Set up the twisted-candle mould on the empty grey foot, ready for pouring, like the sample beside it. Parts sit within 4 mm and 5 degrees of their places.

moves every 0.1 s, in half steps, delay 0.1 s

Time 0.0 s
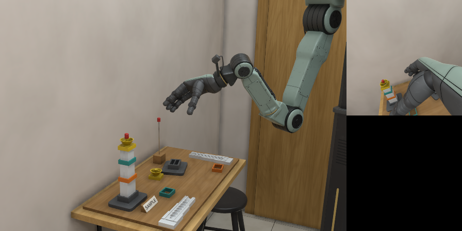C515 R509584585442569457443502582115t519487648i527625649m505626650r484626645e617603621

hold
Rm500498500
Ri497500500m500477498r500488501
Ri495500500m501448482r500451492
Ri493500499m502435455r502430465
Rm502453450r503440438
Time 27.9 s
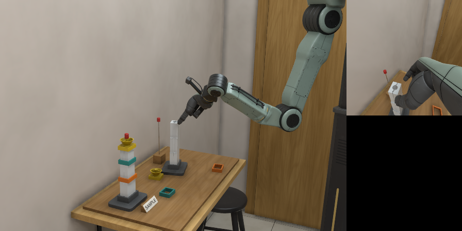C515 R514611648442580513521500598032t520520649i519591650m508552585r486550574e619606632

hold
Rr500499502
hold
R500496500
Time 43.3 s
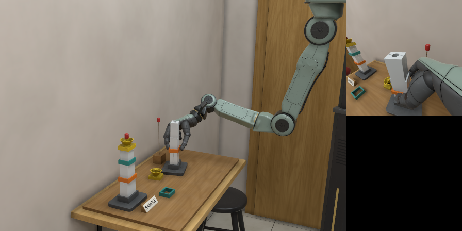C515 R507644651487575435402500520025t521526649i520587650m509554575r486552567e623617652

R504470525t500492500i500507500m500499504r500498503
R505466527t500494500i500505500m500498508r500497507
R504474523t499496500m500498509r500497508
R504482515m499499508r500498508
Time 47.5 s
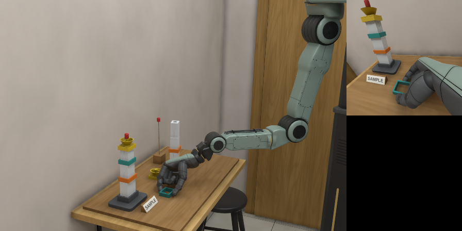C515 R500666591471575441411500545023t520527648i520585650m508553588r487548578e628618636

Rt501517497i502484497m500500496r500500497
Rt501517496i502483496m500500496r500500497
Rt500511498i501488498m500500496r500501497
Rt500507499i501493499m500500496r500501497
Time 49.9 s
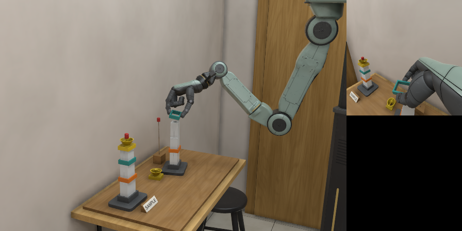C515 R508603644475584452403482519022t520528649i520585650m508554576r486552567e617615650

R502524513
R500516500
Rt501512498i501489498
Rt501507499i500493499
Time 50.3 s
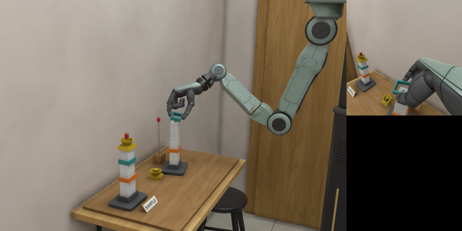C515 R508608648476585453403481516022t520528649i520585650m508554576r486552567e619616651

hold
hold
R500506500
R500514502
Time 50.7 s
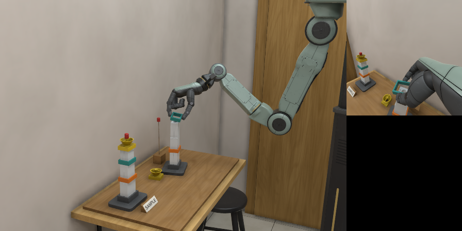C515 R508608648476585453403481516023t520527649i520585650m508554576r486552567e619616651

R500516502
R498512502
R491508503
R487502504500500498500
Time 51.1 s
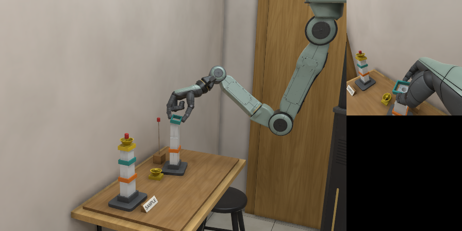C515 R508611649476585453403481516023t520527649i520585650m508554576r486552567e620616651

R487500504498502489500
R489502502495504481500
R492502501496506477500
R495502503496506477500t500508498i501492498
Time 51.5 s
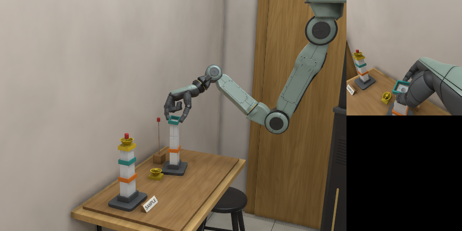C515 R506611649482586452402489518023t520527649i520585650m508554576r486552567e615614652

R501500506498502486500
R504500511499500496500
R508504512487500502500i501493499
R507508509477500504500t500510499i501491499
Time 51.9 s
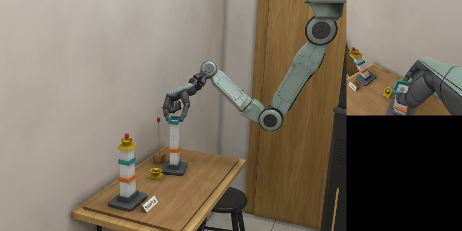C515 R506612651490586450402500520023t520527648i520585650m508554576r486552567e610612654

R505510507475500506500t500511498i501489498
R501512504479500505500t500513497i502487497
R500512500489500502500t500511498i501489498
R500510498t500509498i501491498
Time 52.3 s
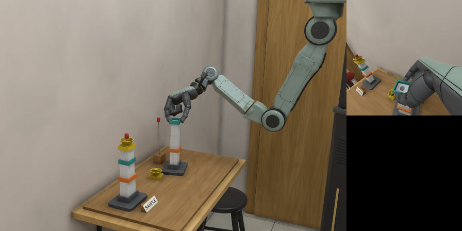C515 R507613651488576436402501520023t520528648i520585650m508554576r486552567e614613656

R500506498t500507499i501493499
hold
hold
hold
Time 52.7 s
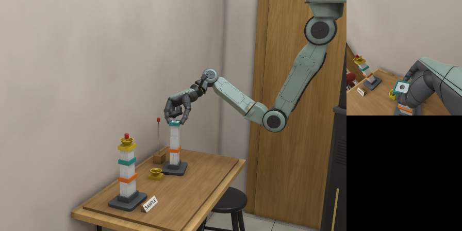C515 R507615651487575436402500520023t520527649i520585650m508554576r486552567e615614655

R500524500502500500500
R500548498504500501500
R500556498t500508499i501491499
R500548500i501492499
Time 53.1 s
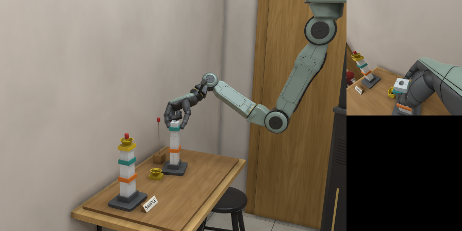C515 R507622651487576437402500520023t520527649i520585650m508554576r486552567e617615654

R500534500
R500520500t501507499i501493499
Ri501494499
Rt501506499m500499501r500499501
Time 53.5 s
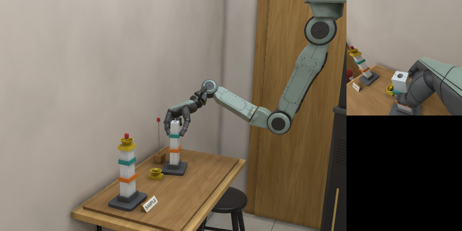C515 R507628651487576437402500520024t520527649i520585650m508554576r486552567e619615653

Rt500507499i501493499
R500502500t500508498i501492498
Rt500507499i501494499
Rt500502500i500498500
R500500500t500499500i500501500
hold
R500498502t500499500i500501500
R502490511t500499500i500501500
R505478519t500497500i500503500
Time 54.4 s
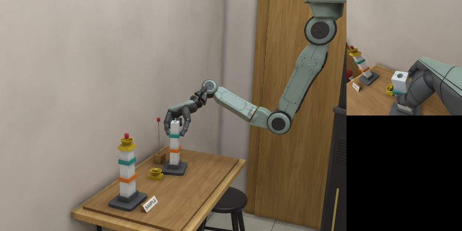C515 R507628651487577437402500520025t520526649i520587650m508553577r486551568e619615653

R506470525t500494500i500506500m500499503r500499503
R504466525m500500507r500499506
R503472521500498500500m500499509r500497508
R504482515m500500507r500498508
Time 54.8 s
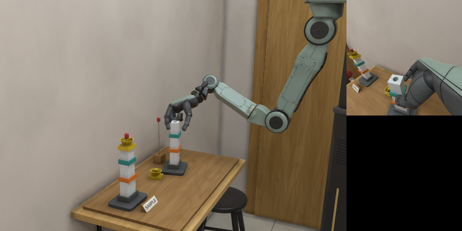C515 R508622656487576437402500520032t520521649i520592650m508553580r487550571e617615656

R503492509m500500506
Rr500500503
hold
Rm500500501
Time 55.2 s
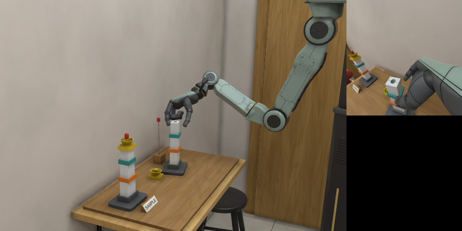C515 R508620658487577437402500519034t520519649i520593650m508553589r487548579e616614657

R498498498500500502500t500498500i500501500r500500501
R500492490503504507500t500497500i500503500
R500486478506506515500
R501476460511512528500
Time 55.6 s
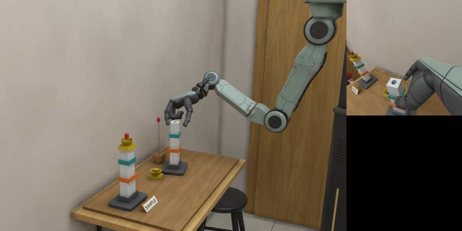C515 R508618657483577438402496521037t520518649i520595650m508553589r487548580e617614656

R503472444520518538500
R504480438530520540500t500499500
R504490440536522539500
R500500449535520530500
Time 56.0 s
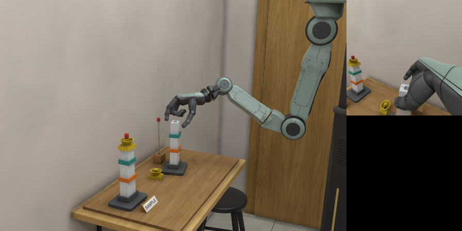C515 R507614646456578457411466529039t520516649i520596650m508553589r487548580e632619646

R495508461533516520500
R490512466532514516500
R487514467531512511500
R487514467530512505500
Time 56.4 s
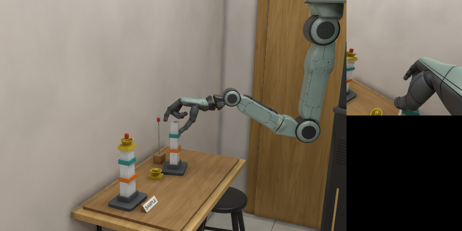C515 R505616638440578484421446528039t520516649i520596650m508553589r487548580e643620641

R485516469530514503500
R481520470531514499500
R479520470533514496500
R473528465537516488500
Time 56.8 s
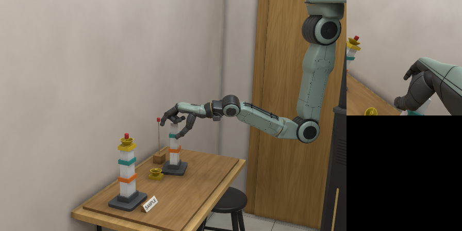C515 R501619632439579508424439522039t520516649i520596650m508553589r487548580e641620640

R465538457542520481500
R459542454543520475500
R461540457538520468500
R464538463530520465500
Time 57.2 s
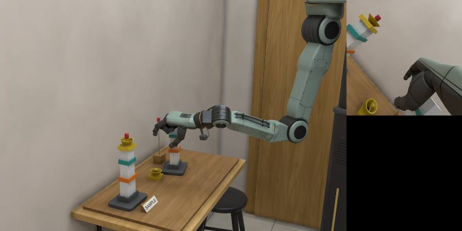C515 R494628625455580541418446516039t520516649i520596650m508553589r487548580e627618633

R467536468520516465500
R470536475514514466500
R471534477510514467500
R473534481505514468500
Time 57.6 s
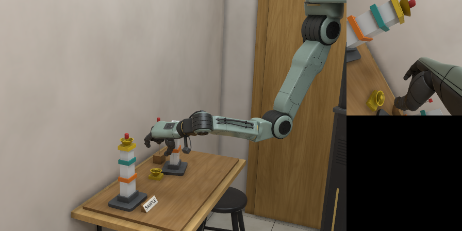C515 R488636619483580558408466520039t520516649i520596650m508553589r487548580e607610621

R478534486501512470500
R479534490497510471500
R483534495495510473500
R489542506494510475500
